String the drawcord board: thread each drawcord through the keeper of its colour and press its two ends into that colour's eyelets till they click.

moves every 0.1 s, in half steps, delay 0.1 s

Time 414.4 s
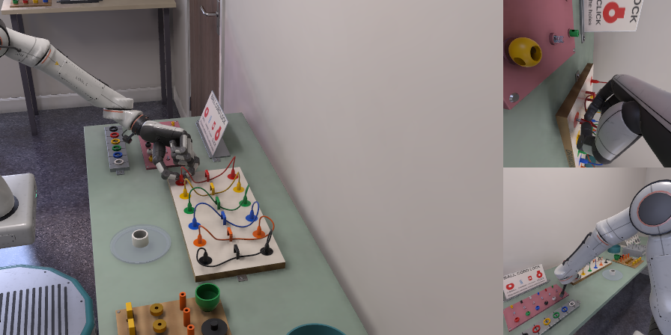C532 R457741613532557425593494535000t524552655i526579657m510565588r486561579l469559572e334637612

R493502504t502508496
R493502504t502510495i502491495
R493500504t502511495i502490495
R493500502t502513494i503488494
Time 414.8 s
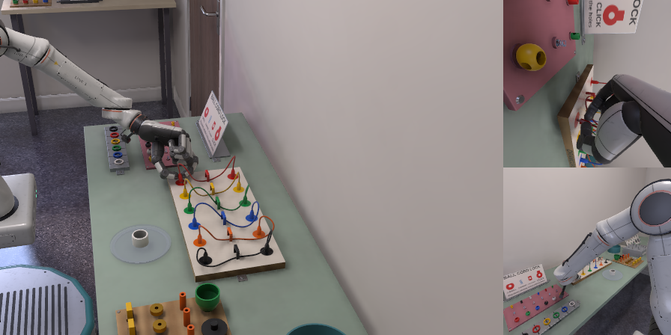C532 R456742615532557425593494535000t525552655i526579657m510565589r486561579l469559572e334637613

R496500501t502514493i503487492
R496500501t502515492i503485491
hold
hold
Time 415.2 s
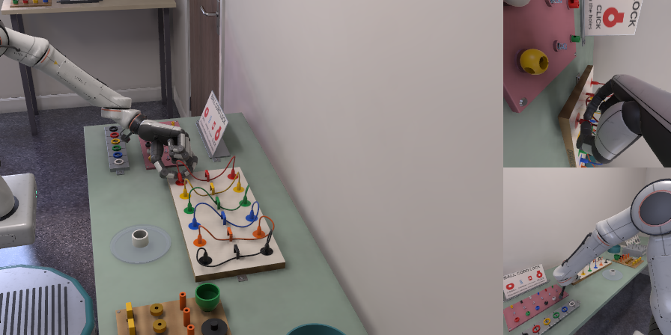C532 R456742615532557425593494535000t526553655i529579658m510565589r486561579l469559572e334637613

hold
R495498496
R492494498
R492490500
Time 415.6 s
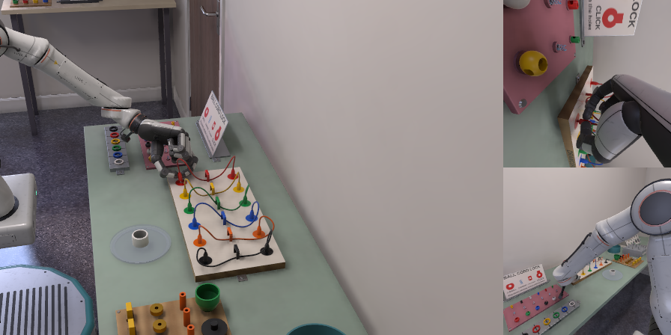C532 R456741615532557425593494535000t526553655i530579658m510565589r486561579l469559572e334637613

R494488500
Rt502512493i498486491
Rt502508496i498490494m500500499
Rt502506497i499492495
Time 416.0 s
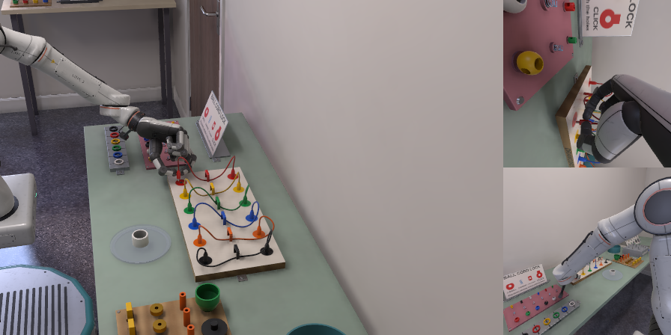C532 R455740616532557425593494535000t525553655i526579657m510565589r486561579l469559572e332637612

R499498498
Ri501494497
hold
hold
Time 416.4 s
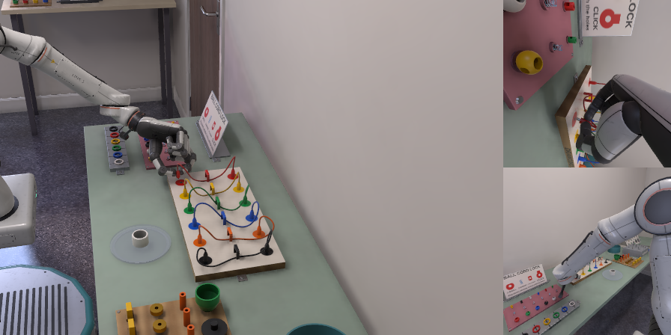C532 R455740615532557425593494535000t526552655i526578657m510565588r486561579l469559572e332637612

hold
R499500498
R501502496
R502504492
R504504493
R504504493
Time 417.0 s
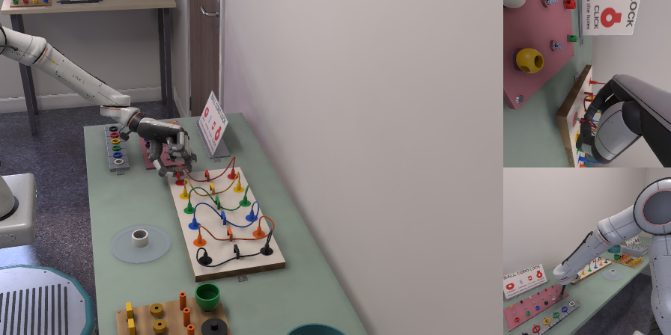C532 R455740615532557425593495535000t526552655i526578657m510565588r486561579l469559572e333637612

R504502495
R504502495
R504502495
R502502494
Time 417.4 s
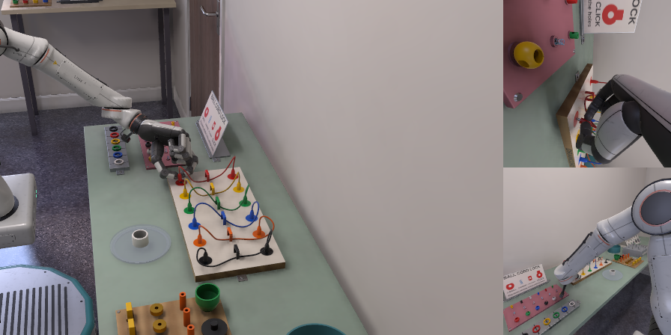C532 R456741614532557425593494535000t526552655i526578657m510565588r486561579l469559572e334637612

R501502496
hold
R496500501
R493500504m500500501
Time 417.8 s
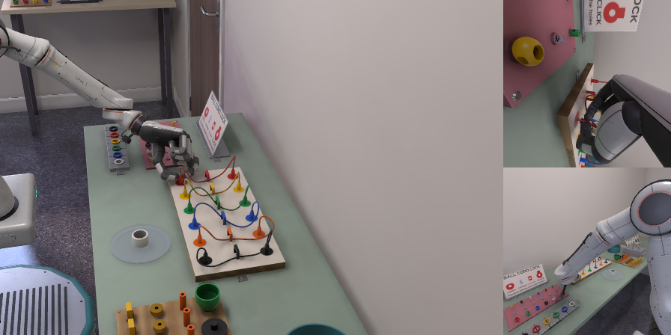C532 R457742613532557425593494535000t526552655i526578657m510565588r486561579l469559572e334637612

R493502504t500508496i501493496
R493502504t501509495i502491495
R491500503t501511494i502489494
R493500504t501512494i502488493
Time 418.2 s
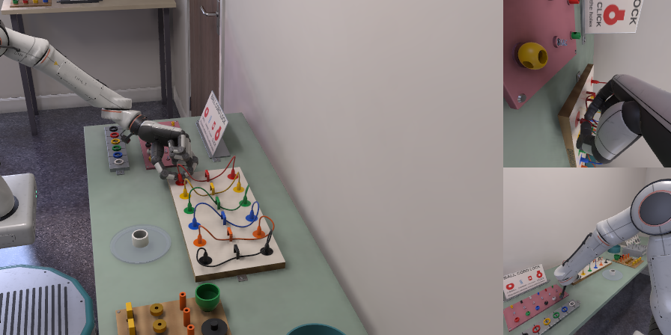C532 R456742614532557425593494535000t525553655i526579657m510565589r486561579l469559572e334637612

R493500502t501513493i503486492
Rt501515492i503484491
hold
hold
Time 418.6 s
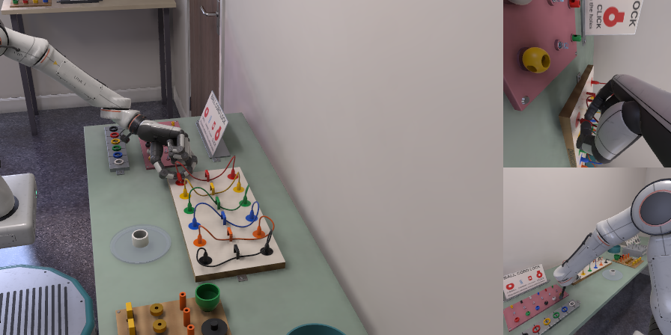C532 R455742615532557425593494535000t525553655i526580657m510565589r486561579l469559572e333637613

R498502499t503521488i505478486r500500501l500500501
Rt503525485i506474483m500499500
R498506499t504526484i506473482
R498508499r500500499l501500500
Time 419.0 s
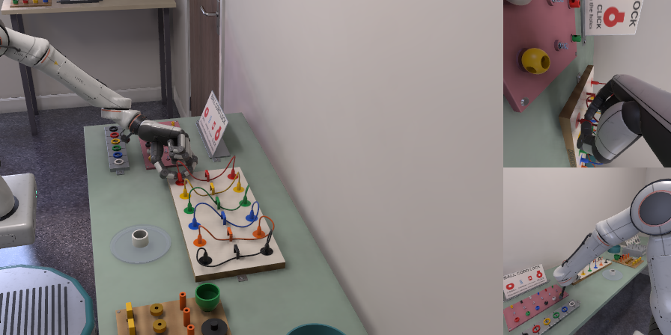C532 R456742615532557425593494535000t525553655i526580657m510564589r486561580l468560573e334637613

R496512499
R494516498499500502500
R495518496
R493520496
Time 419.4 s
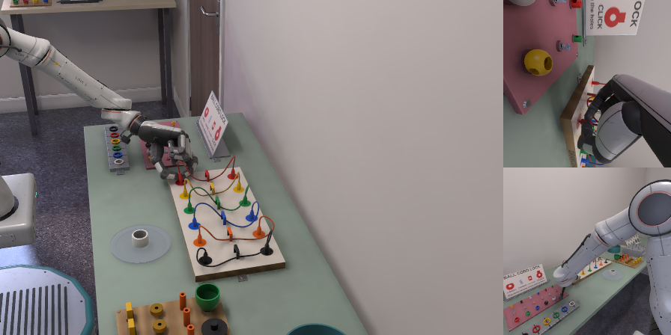C532 R456743615532557424593494535000t523554654i526580658m510564589r486561580l469560572e335637613

R493524496
R493524496
R490520497
R490516499
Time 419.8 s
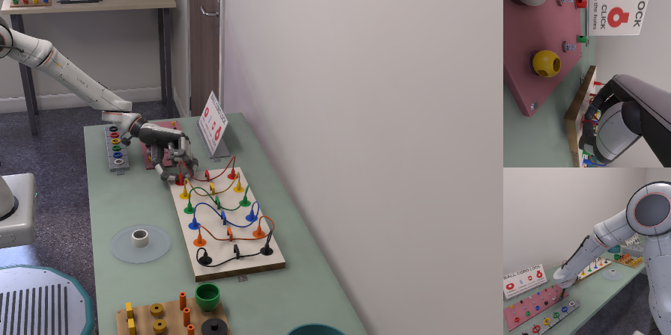C532 R456745615532557425593494535000t522555654i526581658m510564589r486561580l469560572e336638614

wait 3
R490516497
hold
hold
R494506498499500502500t503513494i503484492
R498496499t500499500i500499500
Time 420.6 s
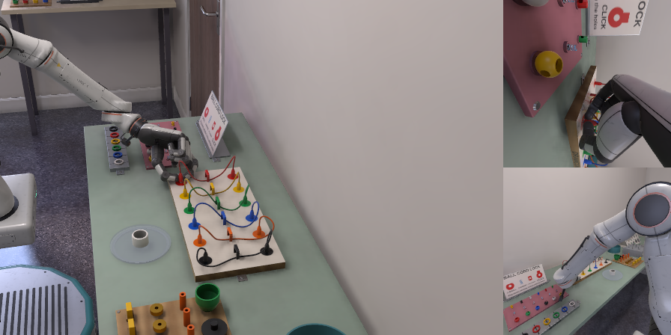C532 R456745615532557425593494535000t521555654i525581659m510564589r486561580l469560572e336638614

R498494499i500501500
Rt500498500i500502500
Rt500498500i500503500
R499500498501500498500t500497500i500503500
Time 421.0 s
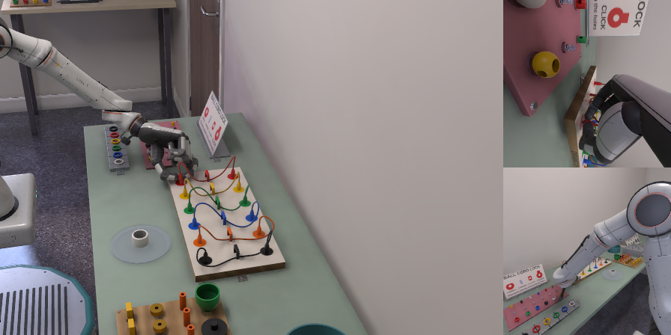C532 R456744615532557425593494535000t521553654i525582659m510564589r486561580l469560572e335638614

Rt501491500i499508499m500499506r500497504l501497503
Rt502492500i499507498m500499508r500495505l500498504
R500498500i499504498m499500508r500498508l501498508
Rt502498500m499500508r500499505l501500505
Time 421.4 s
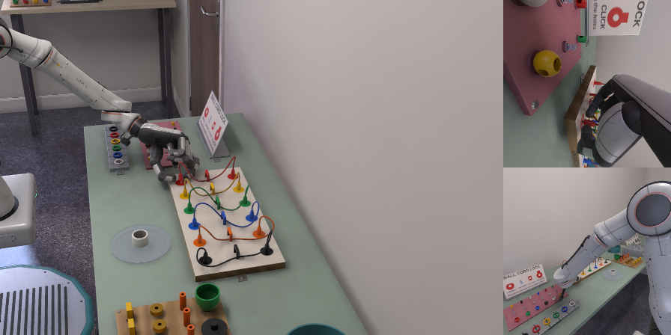C532 R456744615532557425593494535010t523545654i525590657m510563596r486557584l469557576e335638614

Rm500499507r500499504l501500503
Rm500499505r500500503l500500502
Ri500499500m500500503r500500503l500500502
Rr500500503l500500502
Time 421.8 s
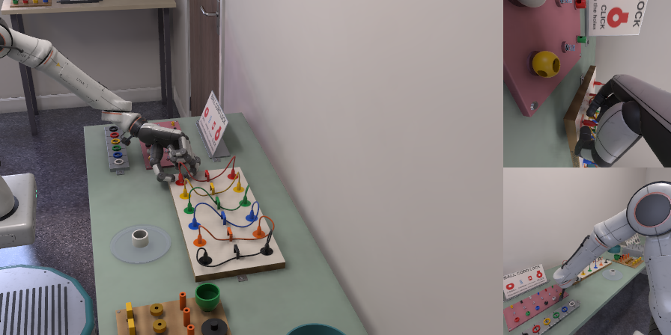C532 R456744615532557425593494535011t524544654i524590657m509561603r486556590l469557581e336638614

Rr500500503l500500502
Rm500500501
Rl501499501
Rl501499501
R501498498t500504501i501495500
R501496496
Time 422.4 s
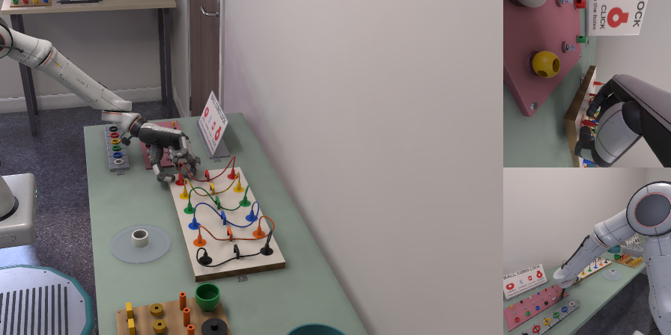C532 R456744615532557425593494535009t524545654i525589657m509561605r486557594l470556584e336638614

R504492493502500501500t500504500
R505488491504500501500t501504498i501495498m500500499r500501499l500500499
R505486491504500501500t500499500i500499500m500501500r500501500l500500501
R503488490504500499500t500501499i500497499l501500500
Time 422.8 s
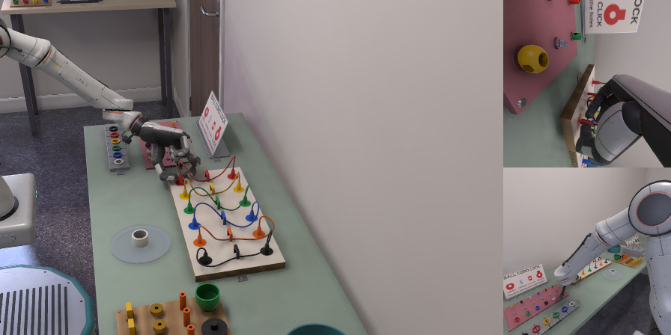C532 R457742614532559426593494535002t525549654i526583656m509562605r486557593l470556584e334637612

R502492494t499500501i499501501m500500501l500500501
hold
Rt500500501
R499500498
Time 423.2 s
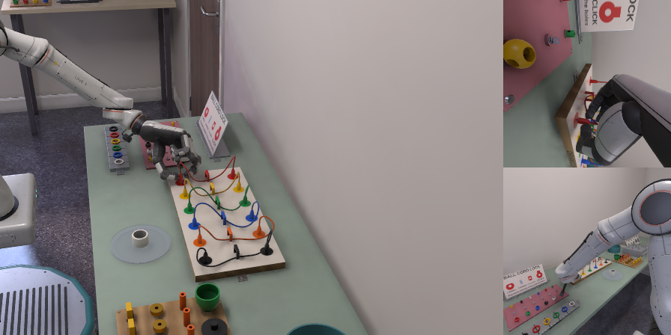C532 R458742613532560426593493535003t524548655i525584657m509562606r486557594l469556585e334637612

hold
Ri501495500
hold
Ri501494500
Ri500494500
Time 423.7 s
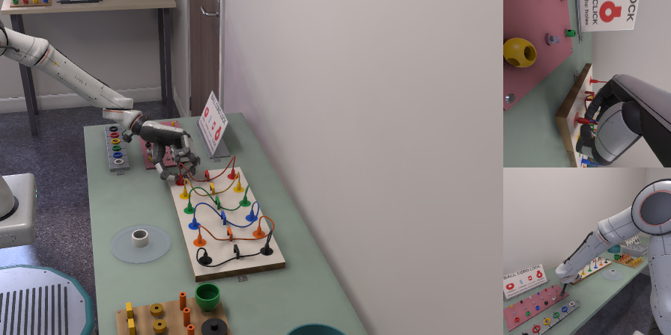C532 R458742613532560426593493535001t524548655i526580657m509562605r486557594l469556585e334637612

Rt501511496i501491495m500500498r500500498l501500498
Rt502520491i503484489m500499495r500500496l501500496
Rt504525487i505479485r500500496
Rt504525487i505478486m500500495r500500496l501501496
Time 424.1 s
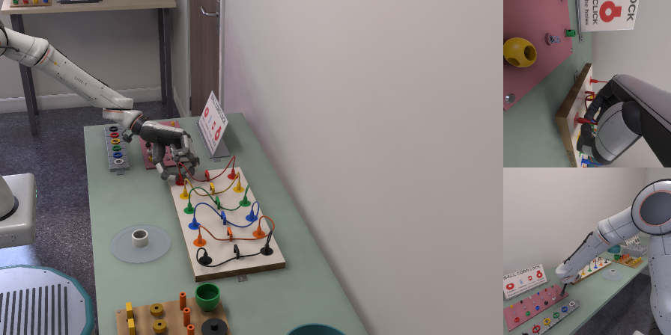C532 R458742613532560426593493535000t524551654i526577656m509561601r486557590l470556581e334637612

Rm500500495r500500496l501501496
R498502499t503522489i504480488m500500496r500500496
R498506499t503518491i504484490m500500496r499501496l500501497
R497512497t502514494i502487493m500500496r499501496l500501497
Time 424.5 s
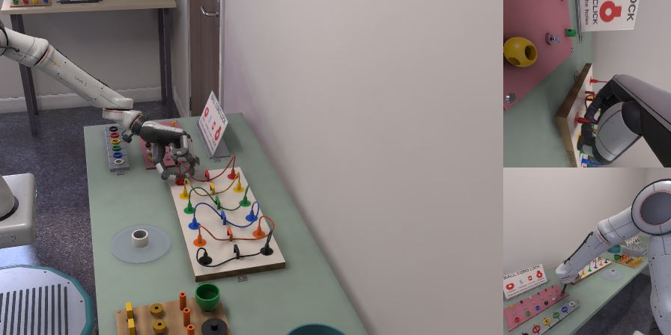C532 R458742613532560427593493535000t523552654i526577656m509561596r486557585l470557577e334637612

R497516497t503516493i503485492m500500496r500501496l500501497
R495520494t504519491i504482489m500500496r500501496l500501497
R495524494499500502500t505521490i504480488m500501497l500501497
R494526494t506524488i505477486m500502498r499502498
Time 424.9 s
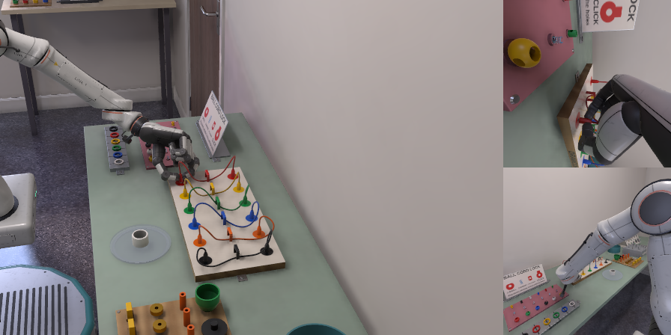C532 R457743613532560427593492535000t522552654i526578656m510561591r486558581l469559573e334637612

R493520496t506526486i505475484
R492520500m500502499r499502499
R491520501
hold
R491518501
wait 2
R496506501t504513495i502486493
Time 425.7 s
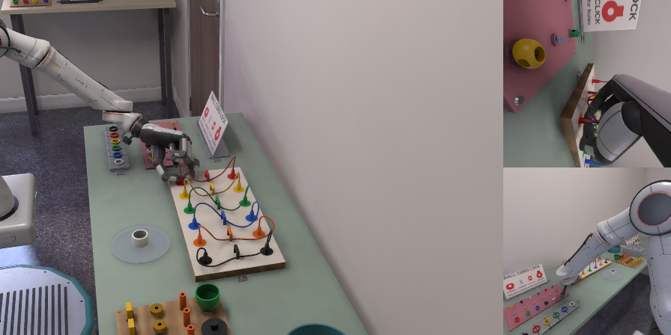C532 R457744613532560427594492534000t520553653i526579657m509564589r485560579l469559572e335637612

R498498499500500500500t501500500i500499500
R498496499t500499500i501500500
R498498499498500499500t500499499i501501499
Rt500499499i500501499
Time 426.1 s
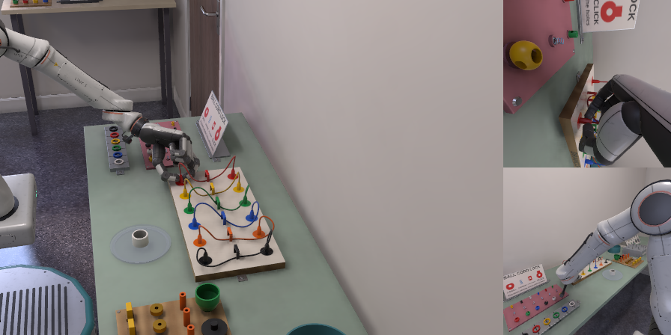C532 R457743613532561427594492534000t520551654i526580658m510564589r485560579l469559572e334637612

Rt500498499i500501499
Rt502491502i499509499m500498506r500500504l501498505
Rt503492501i498510499m500497510r500498505l500498505
Rt503496501i499507500m499497511r500497510l501498508
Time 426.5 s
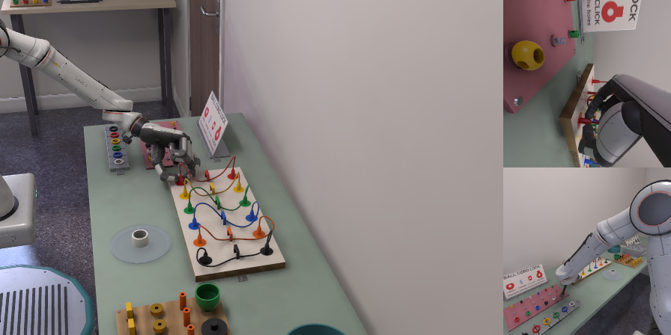C532 R457743613532560427594492534008t521545654i526587656m510563593r485560582l469558575e334637612

Ri499501500m499500509r500499506
R500496500t501499500i500501500m500501506r500500505l500500504
R498490506t500493500i499506500r500500503l500500502
R494480513t500491500i499508500m500500502r500499504l501500502
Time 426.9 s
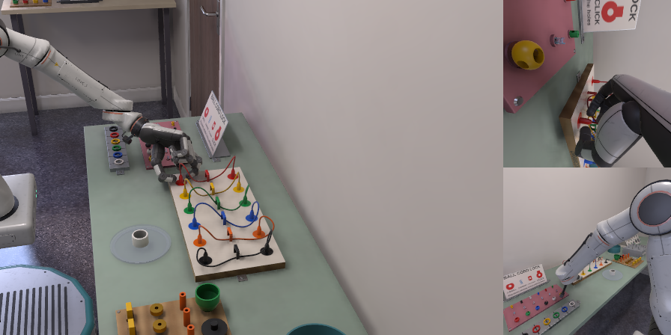C532 R457743613532560427594492534012t524543654i525591656m509561603r486558589l469557581e334637612

R489468522502502501500l501500502
R484456526503508503500l501499502
R476438532506520506500r500500501
R469428534512532508500
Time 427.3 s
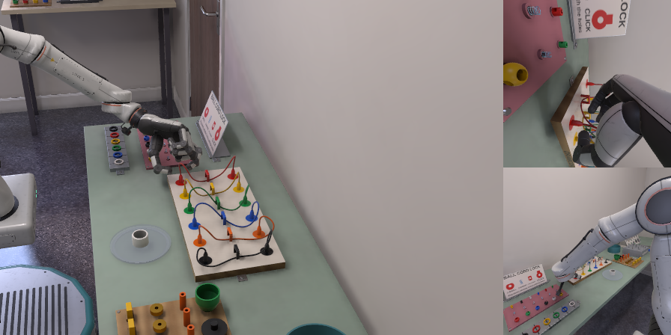C532 R454735619528562427595493530025t524534654i524599656m509561605r486557593l470556584e330636611

R464436529514544508500
R466450517514552508500
R469466507513554506500
R473476500511556503500
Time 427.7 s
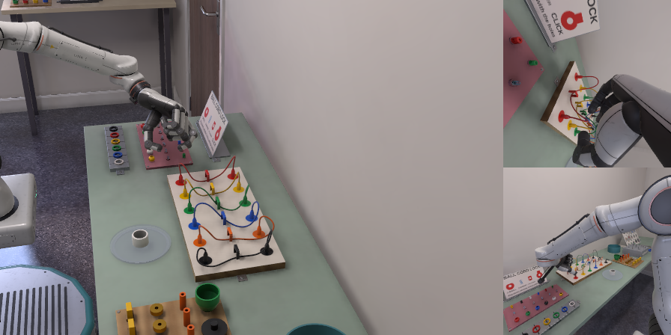C532 R445723624501571430600496497025t524534654i524599656m509561605r486557594l470555584e332637615

R474478496512558502500
R475478494511558499500
R473476494509558499500
R473478494509556499500
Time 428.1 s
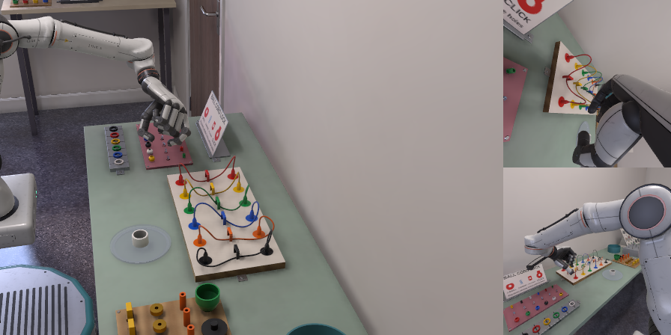C532 R438718625473578443590498456025t524534654i524599656m509561605r486557594l470555584e340640619

R479484494507546498500
R485488495504534499500
R491492495502518501500
R497498497
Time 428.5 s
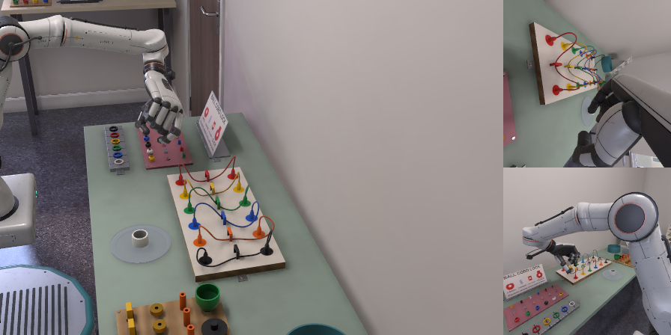C532 R433715625460581458572500431025t524534654i524599656m509561605r486557594l470555584e344642620

hold
hold
hold
hold
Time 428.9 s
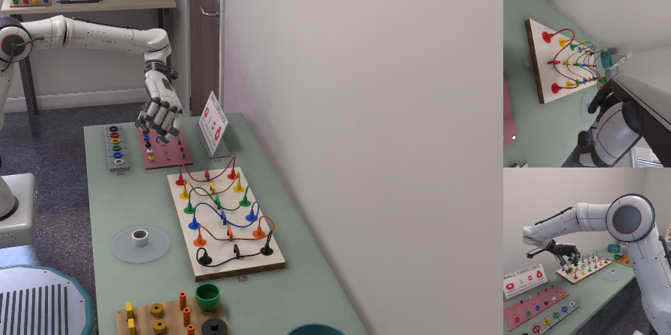C532 R433715625459581458572500430025t524534654i524599656m509561605r486557594l470555584e345642621

R499498498
R497498495
hold
R499498498
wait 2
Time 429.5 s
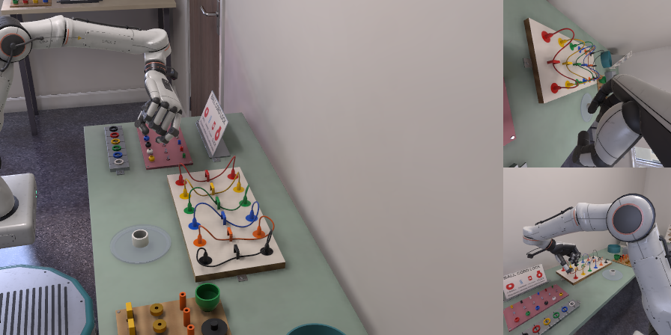C532 R433715625459581458572500430025t524534654i524599656m509561605r486557594l470555584e345642621

hold
hold
hold
hold
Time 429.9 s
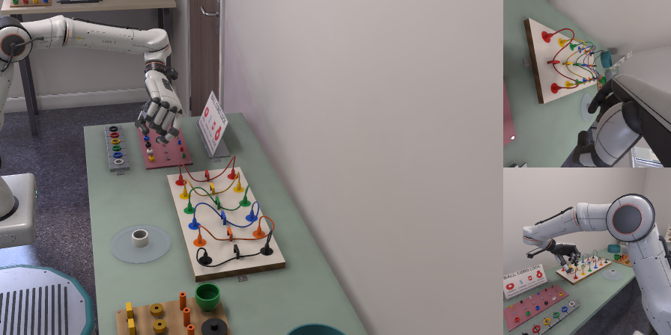C532 R433715625459581458572500430025t524534654i524599656m509561605r486557594l470555584e345642621

hold
hold
hold
hold
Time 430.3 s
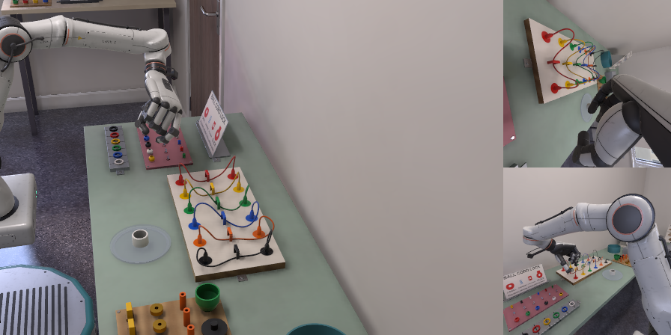C532 R433715625459581458572500430025t524534654i524599656m509561605r486557594l470555584e345642621

done
